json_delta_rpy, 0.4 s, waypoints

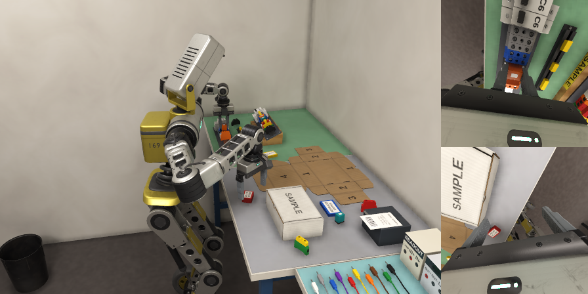R 310 -301 175, 0 0 -100, -67 -74 0, 110. L 187 513 75, 0 0 -100, 98 18 0, 27. Base. Camera 261 -1443 896, -4 90 -44, 100 3 -4

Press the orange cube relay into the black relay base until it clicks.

{"left": {"position": {"x": 0.0, "y": 0.0, "z": -6.9}, "rotation": {"roll": 0.0, "pitch": -0.1, "yaw": 0.0}, "grip": 0.15}}
